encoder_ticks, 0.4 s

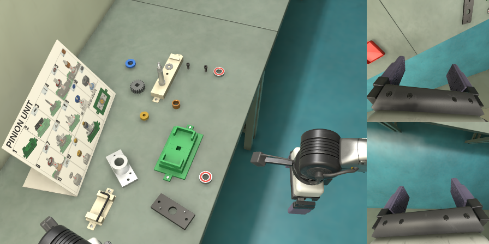R joints 25 126 -16 137 -63 70 -7, 289 -411 398, 13 -2 -99, 61 -78 9, 94. L joints 99 19 -78 97 98 -99 -117, 492 6 398, 4 -8 -100, -29 -96 6, 94. Torso joints 452. Base. Camera 153 26 1285, 41 -38 -83, -75 -66 -6
2336,3480,1862,3608,1330,2839,1968,94,3169,2259,1159,3147,3166,926,718,94,452,0,0,2048

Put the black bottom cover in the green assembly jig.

2336,3479,1862,3612,1331,2837,1972,94,3169,2262,1159,3149,3167,924,718,94,452,29,-78,2105
